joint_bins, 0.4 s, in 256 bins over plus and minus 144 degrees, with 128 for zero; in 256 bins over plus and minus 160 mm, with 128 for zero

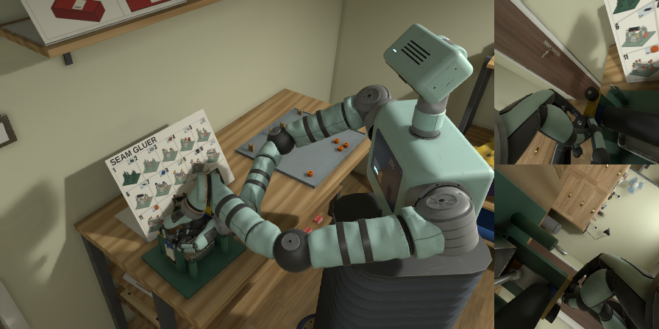R joints 62 24 -75 80 -9 -53 29, 625 10 151, 93 -27 -24, 28 96 0, 13, tips 13 22 104, 13 57 105, 5 36 63. L joints 75 14 -60 58 60 -91 96, 628 8 156, 0 0 -100, -98 -20 0, 12, tips 13 -22 104, 13 -57 105, 6 -36 62. Torso joints 315. Base. Camera 463 763 992, -3 -79 -61, -100 4 0

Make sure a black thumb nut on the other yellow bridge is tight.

128 128 128 128 128 128 128 0 131 156 114 133 102 114 128 128 125 128 128 128 128 128 128 127 0 131 100 114 134 155 112 128 128 126 128 128 128 128
